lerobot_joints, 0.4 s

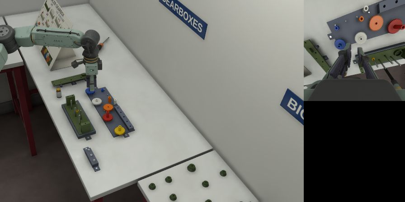R joints -34 104 85 92 -105 -95 -19, 744 -129 895, -1 0 -100, -65 -76 1, 18. Torso joints 592. Base. Camera -121 -1043 1921, 63 41 -66, 61 -78 9
{"j1.pos": -33.7, "j2.pos": 104.4, "j3.pos": 84.7, "j4.pos": 92.1, "j5.pos": -105.0, "j6.pos": -94.6, "j7.pos": -19.1, "grip.pos": 15, "t1.pos": 592.2, "forward.pos": 0.0, "left.pos": 0.0, "turn_left.pos": 0.0}

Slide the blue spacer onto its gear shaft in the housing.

{"j1.pos": -29.5, "j2.pos": 103.9, "j3.pos": 89.1, "j4.pos": 81.5, "j5.pos": -104.0, "j6.pos": -92.9, "j7.pos": -30.1, "grip.pos": 15, "t1.pos": 591.2, "forward.pos": -0.2, "left.pos": 0.0, "turn_left.pos": 0.0}
